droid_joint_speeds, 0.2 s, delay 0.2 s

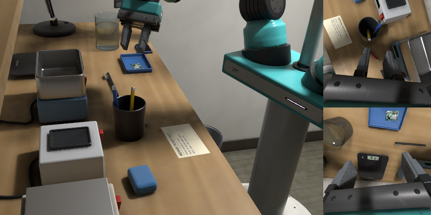R joints -7 24 100 -23 60 20, 598 -288 1062, 0 0 -100, 0 100 0, 94. L joints -30 44 100 -72 58 -57, 696 18 1038, 49 41 -77, 69 -72 6, 30. Camera 1110 751 1358, -49 -71 -50, -84 54 5

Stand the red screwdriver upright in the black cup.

[0.00, 0.00, 0.00, 0.00, 0.00, 0.00, 0.00, -0.02, 0.22, -0.41, 0.53, 0.23, 0.16, 0.68]
